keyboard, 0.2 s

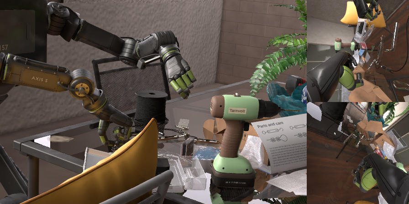R -73 475 1363, 4 100 1, 89 -5 44, 0, tips 17 37 106, 19 54 108, 7 45 63, -10 43 56, -22 41 51. L 133 363 1544, 59 80 -14, 16 6 99, 13, tips 17 -27 106, 17 -67 107, 7 -43 74, -10 -40 66, -21 -40 59. Camera 481, 2 24 97, 100 -7 0

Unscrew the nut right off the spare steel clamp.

R> d1 r1 q14
